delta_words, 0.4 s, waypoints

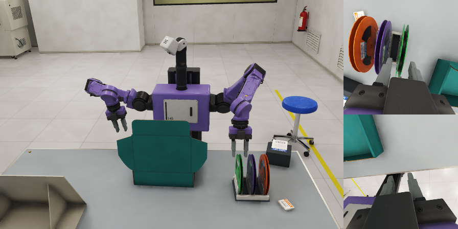R -289 762 1470, 18 98 7, -98 18 11, 34. L 279 760 1193, -2 97 -25, -100 0 7, 42. Base. Camera 1744, -1 42 91, 100 3 0

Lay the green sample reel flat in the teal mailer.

R near 1 L left 1 down 38 near 11 tipaway 0 B500500500
